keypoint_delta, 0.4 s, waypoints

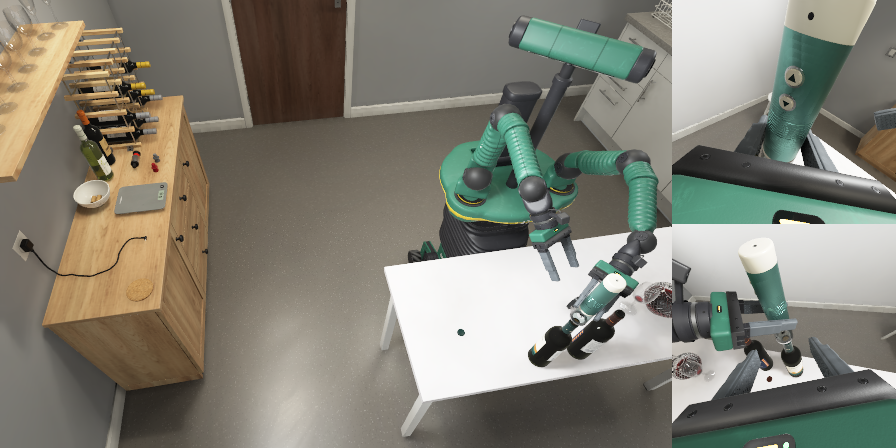R 678 1019 652, 42 66 -63, -83 0 -55, 76. L 731 1069 548, -65 41 -64, -70 0 71, 47. Base. Camera 1413, 1 78 63, 100 -1 0

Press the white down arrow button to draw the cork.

R539509445491499493508498505 L499524498508499494494499508 B500500500
